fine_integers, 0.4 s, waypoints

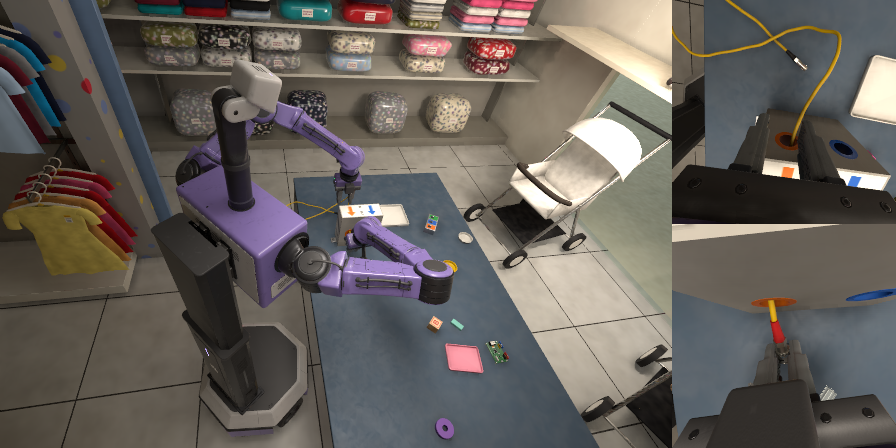R 411 -153 51, 21 32 -93, 84 -54 1, 13. L 494 -25 165, 5 5 -100, 77 -63 1, 34. Base. Camera -318 -553 1050, 57 38 -73, 64 -76 10
41128,-15260,5102,-25620,-13962,-5092,1338,49407,-2452,16485,-28182,-13326,-994,3389,0,0,0

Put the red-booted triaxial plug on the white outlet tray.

42719,-22224,6892,-23084,-18615,-3373,40,48420,2060,21963,-28160,-13304,-970,3389,1,1,4
